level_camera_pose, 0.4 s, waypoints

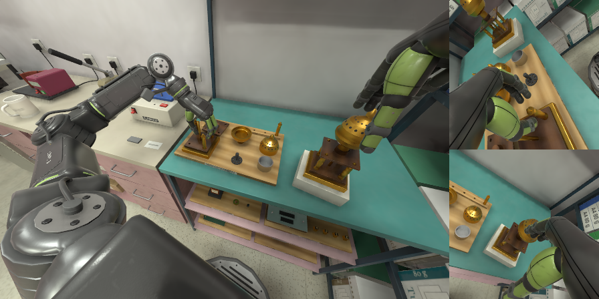R 211 130 186, 0 100 0, 50 0 87, 96, tips 15 -12 123, 21 106 124, 4 106 125, -13 107 122, -28 104 102. L -77 338 405, 3 100 0, -95 2 31, 32, tips 15 -23 124, 24 -70 125, 6 -70 126, -10 -40 60, -21 -39 54. Camera 1326, 0 72 69, 100 0 0
R553533297500600500550500587096t500500500i500500500m500500500r500500500l500500500 L481585351503600500405502531032t500500500i500500500m500500500r500500500l500500500

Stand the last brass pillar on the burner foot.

L494572356502600500401502511031t500499500i500501500r500500504l500500503
